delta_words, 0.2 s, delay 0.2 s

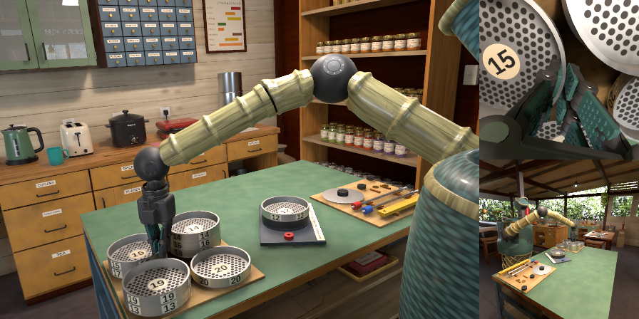R -231 466 828, -2 100 0, 97 2 -24, 6. Camera 529, -2 27 96, 100 6 0

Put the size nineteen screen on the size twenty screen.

R up 2 open 18
